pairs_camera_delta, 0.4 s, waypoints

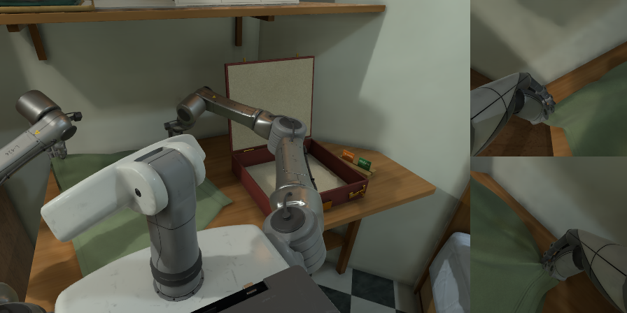R -223 -24 1155, -1 86 51, -56 -43 71, 0, tips 19 53 131, 27 61 135, 6 60 135, -11 56 132. L -560 -1 959, -2 86 52, 55 44 -71, 0, tips 19 -53 130, 26 -63 135, 7 -61 134, -11 -57 131. Base. Camera 659, 1 -86 -52

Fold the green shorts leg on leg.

R: position x=+5 y=-5 z=-13 rotation rx=-0.1 ry=+0.0 rz=+0.0 thumb thumb_x=+3 thumb_y=+28 thumb_z=-16 index index_x=-6 index_y=-23 index_z=-11 middle middle_x=+0 middle_y=-9 middle_z=-4 ring ring_x=+0 ring_y=+0 ring_z=+0 | L: position x=+23 y=-3 z=-42 rotation rx=-0.4 ry=+0.1 rz=-0.1 thumb thumb_x=+3 thumb_y=-27 thumb_z=-16 index index_x=-5 index_y=+23 index_z=-10 middle middle_x=-1 middle_y=+9 middle_z=-4 ring ring_x=+0 ring_y=+1 ring_z=+0 | base forward=+0 left=+0 turn_left=+0.0
